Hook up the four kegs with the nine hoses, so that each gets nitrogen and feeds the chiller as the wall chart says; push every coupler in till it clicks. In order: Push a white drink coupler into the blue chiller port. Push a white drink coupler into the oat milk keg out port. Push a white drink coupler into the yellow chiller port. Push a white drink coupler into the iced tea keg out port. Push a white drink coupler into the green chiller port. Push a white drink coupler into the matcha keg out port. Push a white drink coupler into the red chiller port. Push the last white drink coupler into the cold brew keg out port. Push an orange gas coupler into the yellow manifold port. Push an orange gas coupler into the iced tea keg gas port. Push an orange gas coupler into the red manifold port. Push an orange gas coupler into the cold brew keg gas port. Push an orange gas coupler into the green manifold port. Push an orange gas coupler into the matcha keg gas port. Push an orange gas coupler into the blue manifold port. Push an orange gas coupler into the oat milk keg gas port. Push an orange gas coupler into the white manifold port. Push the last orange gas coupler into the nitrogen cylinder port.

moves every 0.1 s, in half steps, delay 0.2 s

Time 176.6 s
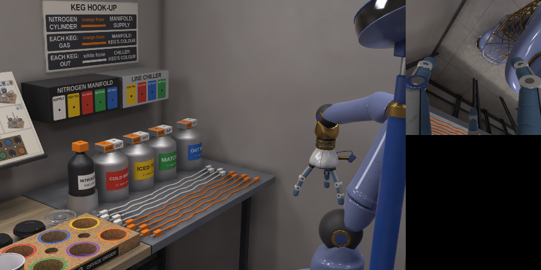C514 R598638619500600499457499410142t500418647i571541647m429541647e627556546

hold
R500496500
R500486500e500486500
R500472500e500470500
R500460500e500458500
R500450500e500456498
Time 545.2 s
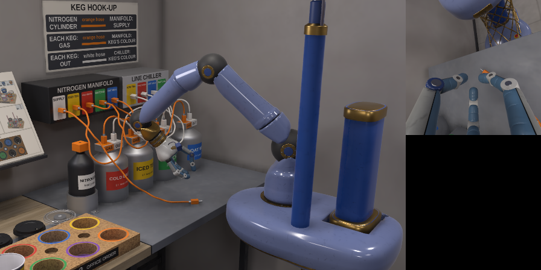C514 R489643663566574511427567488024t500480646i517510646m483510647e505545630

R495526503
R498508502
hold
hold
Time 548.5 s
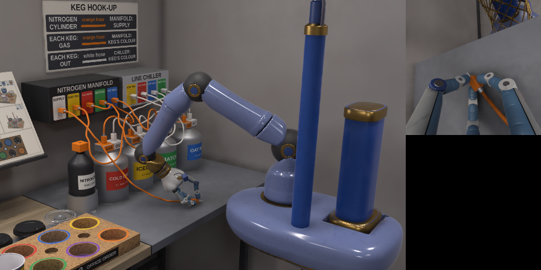C514 R496663665569571517431571484012t500488644i514506645m486506645e498556631

R500482500i482493490
R502470500t500506497
R502462500
R500460500i481494490
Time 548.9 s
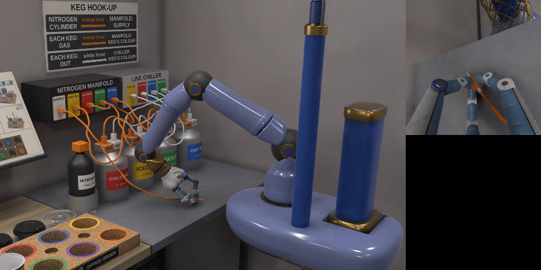C514 R496661665568571517431570484009t500490643i513505645m487505645e499553631

R500466500m518494490
R500470502
R500476502i481494489
R500486500
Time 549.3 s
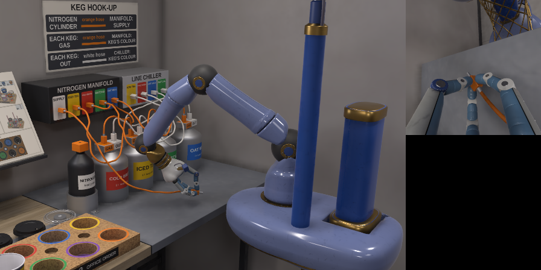C514 R496653665568571517431570484009t500490643i513505645m487505645e503549630

Rm519494490
R500498500
hold
R498494500
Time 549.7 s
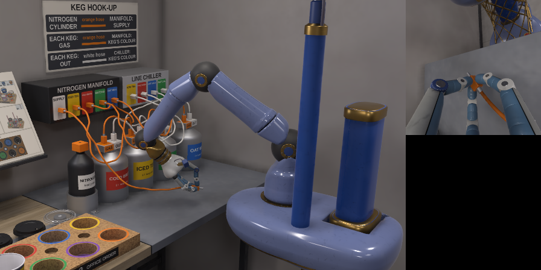C514 R496651665568571517431571484009t500490643i513505645m487505645e503548630

R491474490m519495490e506488487
R483446481499500504500i480494489e519472481
R476416474500502514500e544444477
R473398469502504527500i480495489
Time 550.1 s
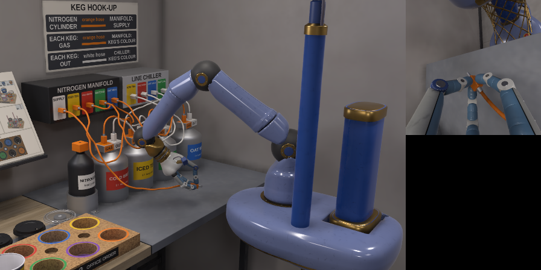C514 R494645663568572517430570484009t500490643i513505645m487505645e505545628

R471390467502506537500
R471388465501506541500t500505498
R471390465501508545500
R471392467500508547500m520495489
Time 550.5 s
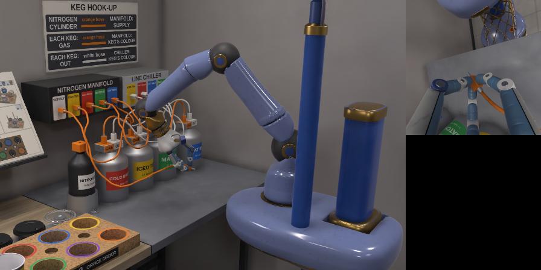C514 R487624656549586516415551487009t500490643i513505645m487505645e522528623

R473394467499510546500
R471396467497510544500
R464398470492512539500i479495488
R454402474484512534500
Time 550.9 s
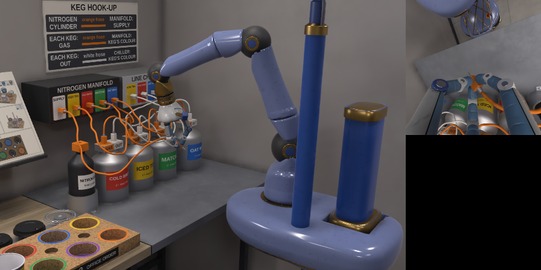C514 R480602649518597513402519493009t500490643i513505645m487506645e544518619

R430420482482512534500
R409442489486512538500
R399462496491512543500
R398474502494510548500
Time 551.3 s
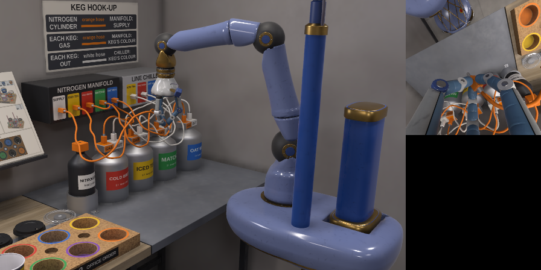C514 R469586644497600504400497500009t500490643i513505645m487506645e549516619

R396478503498510550500t500504498i479496489
R394478503500510549500
R390478502504508547500m521495489
R388478502505506543500i479496488
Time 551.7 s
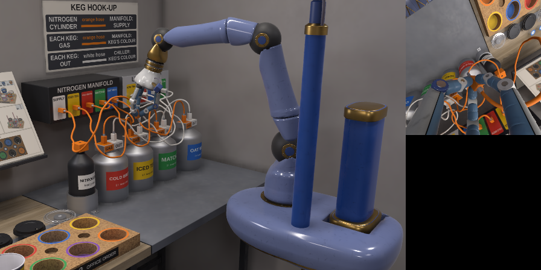C514 R443579644461592502408461508009t500490643i513505645m487506645e545517620

R388474502505504529500
R392472503504502515500
R414478504503502507500
R444486505
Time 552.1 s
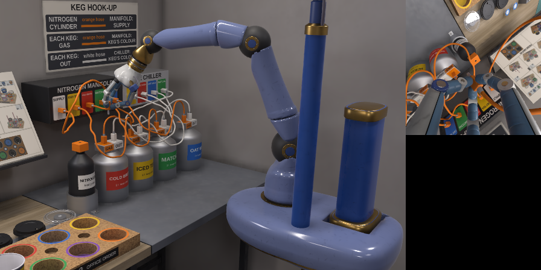C514 R420573645444582507418443509009t500490643i513505645m487506645e534522621

R475494502t500503498
hold
hold
R502500502
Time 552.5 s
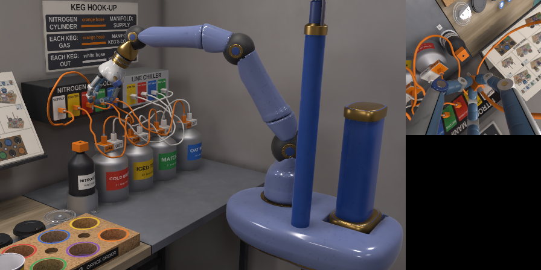C514 R413571645443582508419442509010t500490643i513505645m487506645e527525621

Rt500503499
Ri478497488
Rm521495488
hold
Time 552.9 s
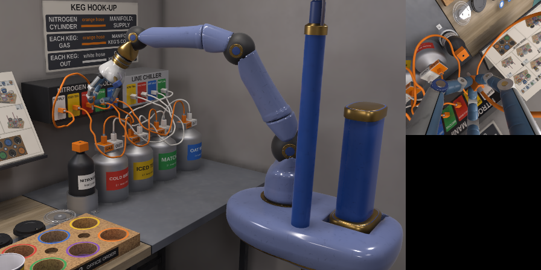C514 R413571645442581508419442509010t500490643i513505645m487506645e528525621

R494500501m520495489
R479506505
R462516510
R445526515
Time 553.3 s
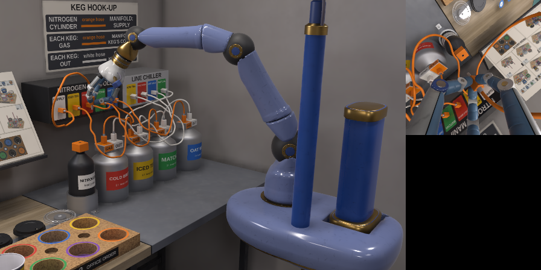C514 R411572645443581508419442509010t500490644i513505645m487506645e526526622

R443536515500500502500t500502499m521495488
R460554510
R481568505
R496574501
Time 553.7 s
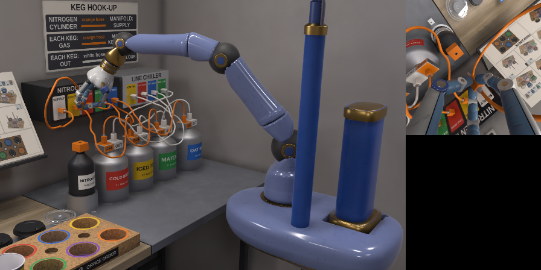C514 R401580648443582508419442509010t500490644i513505645m487506645e516534624

R500570500
R502552500
R502530500
R502514500
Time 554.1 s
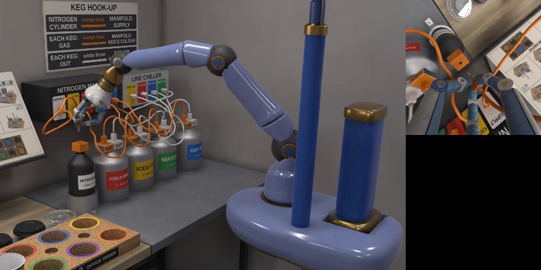C514 R400593648442581508419442509010t500490644i513505645m487506645e515534624

R500504500
Rt500508496i482491490m518491490
hold
Ri481492489
